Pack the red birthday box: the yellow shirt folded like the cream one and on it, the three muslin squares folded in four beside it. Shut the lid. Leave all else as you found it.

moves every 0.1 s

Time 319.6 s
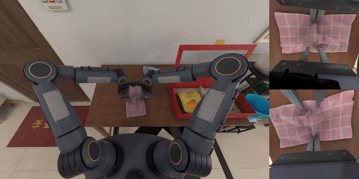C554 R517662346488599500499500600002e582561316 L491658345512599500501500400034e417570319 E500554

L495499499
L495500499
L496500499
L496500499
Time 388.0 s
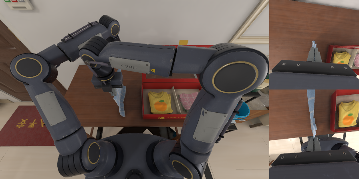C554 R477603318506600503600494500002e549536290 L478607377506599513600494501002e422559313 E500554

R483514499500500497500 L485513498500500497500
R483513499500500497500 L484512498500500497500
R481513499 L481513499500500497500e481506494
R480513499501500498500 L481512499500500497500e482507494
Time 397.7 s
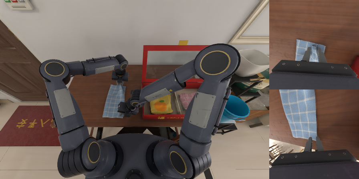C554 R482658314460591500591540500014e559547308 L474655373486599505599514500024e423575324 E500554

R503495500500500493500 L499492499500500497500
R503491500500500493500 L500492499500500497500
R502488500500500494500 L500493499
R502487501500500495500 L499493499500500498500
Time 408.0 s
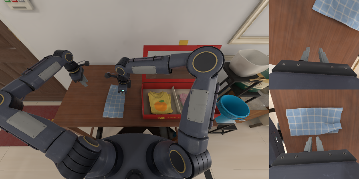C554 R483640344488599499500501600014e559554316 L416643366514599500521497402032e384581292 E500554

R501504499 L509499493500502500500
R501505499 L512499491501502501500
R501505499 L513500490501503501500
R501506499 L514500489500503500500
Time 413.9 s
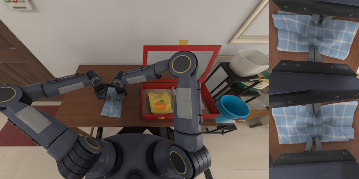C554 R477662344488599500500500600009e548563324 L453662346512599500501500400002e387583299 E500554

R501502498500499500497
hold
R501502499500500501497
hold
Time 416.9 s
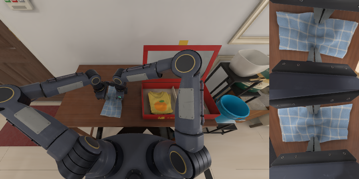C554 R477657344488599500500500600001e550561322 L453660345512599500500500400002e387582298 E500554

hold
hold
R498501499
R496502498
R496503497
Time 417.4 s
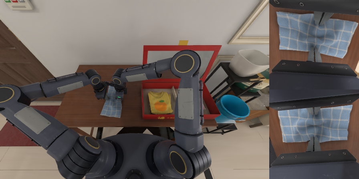C554 R476657344488599499500501600001e549562323 L453660345512599500500500400002e387582298 E500554

R497503498501500501500
hold
R500500499
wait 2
R501499499500500500536
hold
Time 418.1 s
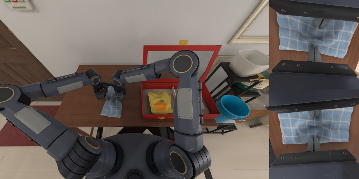C554 R475658343488599500500500600001e548562323 L453660345512599500500500400002e387582298 E500554

R502498499
hold
R503498499
R504499499
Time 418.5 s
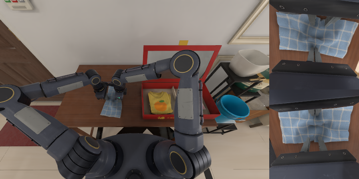C554 R476658343488599500500500600035e549562323 L453660345512599500500500400002e387582298 E500554

R504499499
R504500499
hold
R502501500500500499500
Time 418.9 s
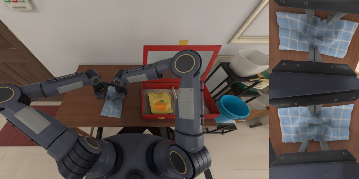C554 R477658343488599500500500600037e550561322 L453660345512599500500500400002e387582298 E500554

hold
R501500499500500500500
hold
hold
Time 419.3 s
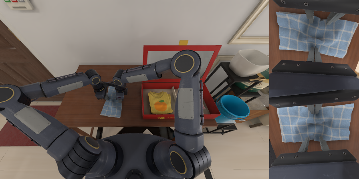C554 R477658343488599500500500600037e549561322 L453660345512599500500500400002e387582298 E500554

R502501499
R502503499
R502505499
R502505499
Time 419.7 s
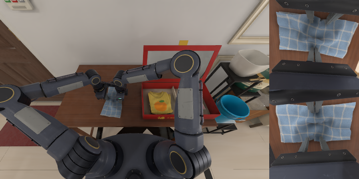C554 R478660343488599500500500600037e549562323 L453660345512599500500500400002e387582298 E500554

R502503499
R501500499500500501500
R501499498
hold
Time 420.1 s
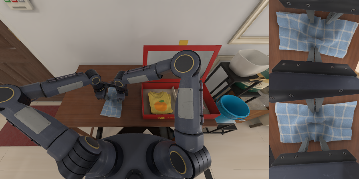C554 R478661343487599500500500600037e550562323 L453660345512599500500500400002e387582298 E500554

hold
R500501500
R500502500
R501502499
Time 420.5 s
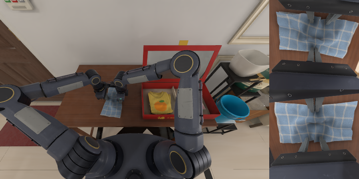C554 R478661343487599500500500600037e549562323 L453660345512599500500500400002e387582298 E500554

R501502499
R500502499
R500502499
R501503499
hold
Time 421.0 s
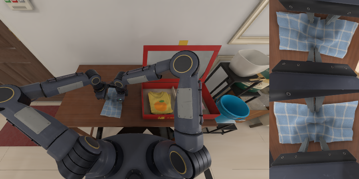C554 R478662343487599500500500600037e549563324 L453660345512599500500500400002e387582298 E500554

hold
R501502499499500500491
hold
R501502499500500500500
hold
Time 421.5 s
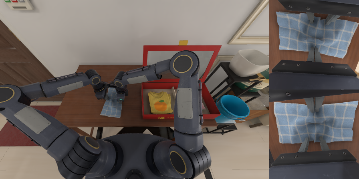C554 R478662343487599500500500600032e549563323 L453660345512599500500500400002e387582298 E500554

R501502498500500500491
hold
R501502498499500500491 L501499499
hold
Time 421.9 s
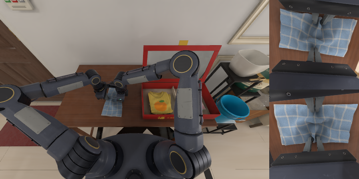C554 R478662343488599500500500600014e549563323 L453660345512599500500500400002e387582298 E500554

R501502499499500500494
hold
R501502498500500500497
hold
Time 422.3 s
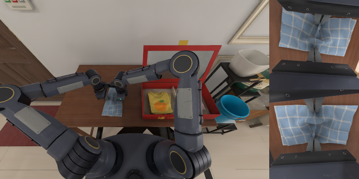C554 R477662343488599500500500600003e549563324 L453660345512599500500500400002e387582298 E500554

R501502499500500500497
hold
hold
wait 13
R503498499 L500495499
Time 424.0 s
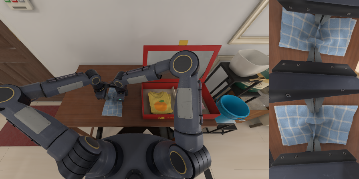C554 R477662343488599500500500600002e549563324 L453660345512599500500500400002e387582298 E500554

R504494499 L500491500
R504490499 L500488500
R504487499 L500487499
R503485500 L500486499
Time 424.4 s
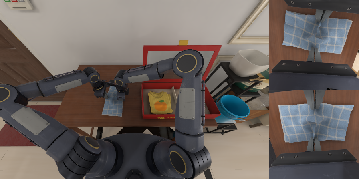C554 R479657343488599500500500600002e551561322 L453655345512599500500500400002e387579297 E500554

R503484500 L500484498
R503482501 L500482498500500501500e501493496
R503480501 L501480498e501493496
R504478500 L501478498e502492495
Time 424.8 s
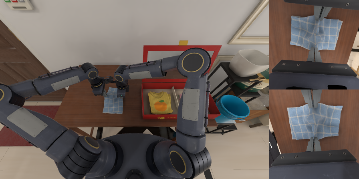C554 R480650343488599500500500600002e553558320 L453647345512599500500500400002e388576294 E500554

R504475500 L501476498
R504473500 L502474498
R504471500 L503472498
R505471500 L504472498
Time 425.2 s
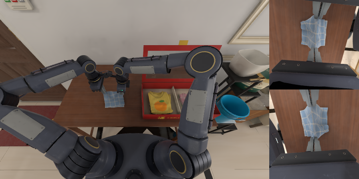C554 R481638344488599500500500600002e556554316 L453636345512599500500500400002e390570291 E500554

R505470500 L505471498
R505469500 L507470499e505491499
R506470500 L507471499e505493500
R507471501 L507473500
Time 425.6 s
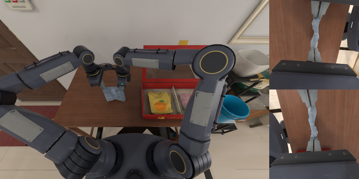C554 R483625344488599500500500600002e559550311 L456624344512599500500500400002e392566290 E500554

R509474500 L508474499
R510474500 L509474500
R509476500 L509477500
R509478501 L510479500
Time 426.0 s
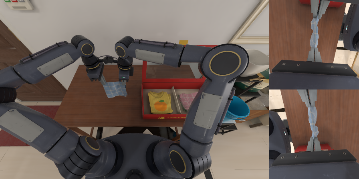C554 R487616345488599500500500600002e562547308 L459614345512599500500500400002e396562291 E500554

R509480501 L509481500
R509483500 L508483500
R508484500 L508485500e505498505
R507486500 L508487499e504499506
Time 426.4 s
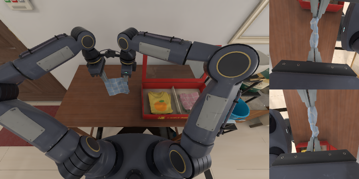C554 R490607345487599500500500600002e564545305 L462607345512599500500500400002e399559292 E500554

R507488500 L507488500
R507489500 L507489500
R506490500 L506491500
L503494499
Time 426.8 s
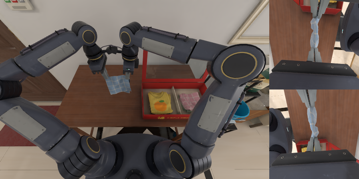C554 R493603346488599500500500600002e566544303 L465603345512599500500500400002e401558294 E500554

R501498499 L501498499
hold
hold
hold
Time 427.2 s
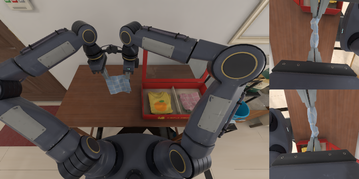C554 R493603346488599500500500600002e566544303 L465603346512599500500500400002e401558294 E500554

hold
B500499500
B499493500
B496480500
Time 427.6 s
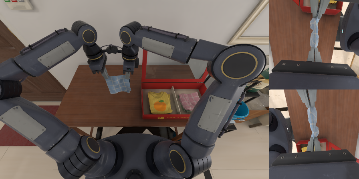C554 R493603346488599500500500600002e566544303 L465603345512599500500500400002e401558294 E500554

B494466500
B492454499
B491446499
B489441499
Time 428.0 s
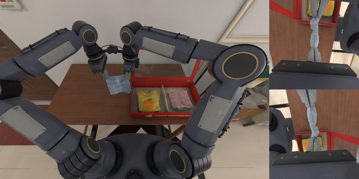C554 R493603346488599500500500600002e563544303 L465603345512599500500500400002e398558294 E500554

B489442499
B490444500
B492452500
B493460499
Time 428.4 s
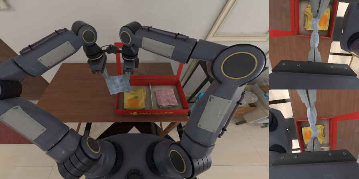C554 R492603346487599500500500600002e563544304 L464603346511599500500500400002e398558294 E500554

B495473499
B497486500
hold
hold
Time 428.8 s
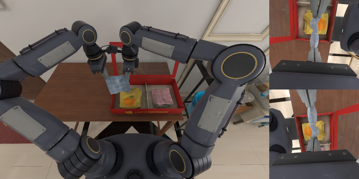C554 R492603346487599500500500600002e565544303 L465603346511599500500500400002e401558294 E500554

hold
hold
R505499499 L505499499
R509499500 L509499500
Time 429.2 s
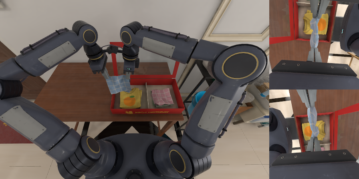C554 R494603346488599500500500600002e566544303 L466603346512599500500500400002e401558294 E500554

R511500501 L511500501
R511500501 L511500501
R511499501 L511499501
R511499501 L512499501
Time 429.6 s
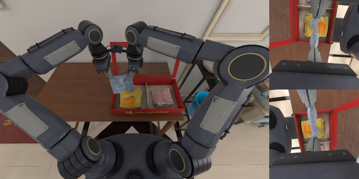C554 R498603347488599500500500600002e569544301 L470603347512599500500500400002e404558297 E500554

R512500501 L512500502
R513499502 L512500502
R513499502 L513499501
R514499502 L514499501
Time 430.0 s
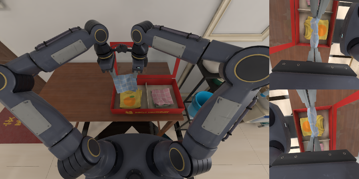C554 R503603348488599500500500600002e572543299 L475603348511599500500500400002e407558301 E500554

R515500502 L515500502
R516500502 L516500503
R517500502 L517500503
R518499503 L517500503e511504513
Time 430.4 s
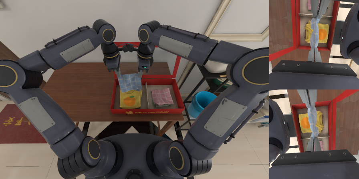C554 R510604349487599500500500600002e575543297 L482603349511599500500500400002e412559305 E500554

R518499503 L518500503e512505514
R519500504 L520500503e514504514
R520500504 L521500504
R521500504 L521500504501499500500
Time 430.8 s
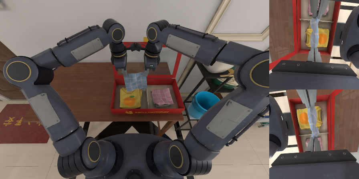C554 R518604351487599500500500600002e579542294 L491603351511599500500500400002e418560311 E500554

R522499504 L521501504
R523500504 L523501505
R524500505 L524501506500500499500
R524500506 L524501505
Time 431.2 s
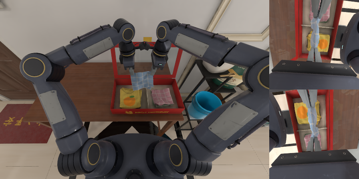C554 R528604354487599500500500600002e582542291 L501604354512599500501500400002e425561316 E500554

R525500506 L525501505
R526502506 L526501506e524507514
R527503507 L527502507e526509515
R527503507 L528503508
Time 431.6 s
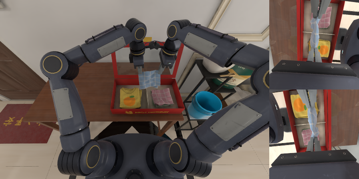C554 R540605357487599500500500600002e585543289 L512605357512599500501500400002e436563322 E500554

R527503507 L527503508
R527504508 L526503508
R526505509 L526504508
R525505509 L525505509
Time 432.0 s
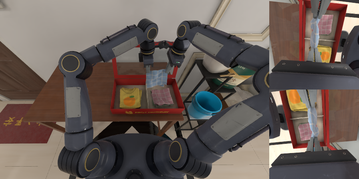C554 R551607361487599500500500600002e588544289 L524607361512599500501500400002e448566325 E500554

R525506510 L525506511
R525509512 L526508513
R524512514 L525511515
R522514514 L522514515
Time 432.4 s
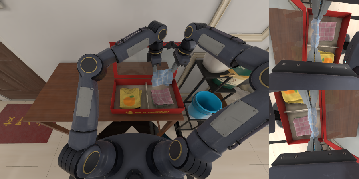C554 R562612367487599500500500600002e590546291 L535611367512599500501500400002e461570328 E500554

R516516512 L515516512
R510517510 L507519509e510514507
R503521507e506511511 L502523506e502515508
R500525505 L499526505
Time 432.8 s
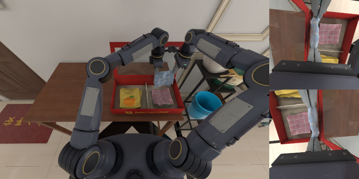C554 R566621371487599500500500600002e593550296 L538621371512599500501500400002e466576330 E500554

R499525503501499500500 L499525502501500500500
R499523500 L499522498
R499519492502500500500 L499517488503500500500
R499515484504501500500 L499514481504500500500
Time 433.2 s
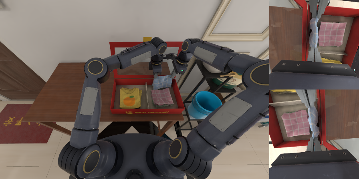C554 R566630371487599501499499600002e594552297 L538629370512599502501502400002e462578331 E500554

R499511479505500500500 L498511478504500500500
R499509478504500500500 L499509478503500499500e488498501
R499507479503500500500 L499507479503500499500
R499506480503500500500 L499506479503500500500
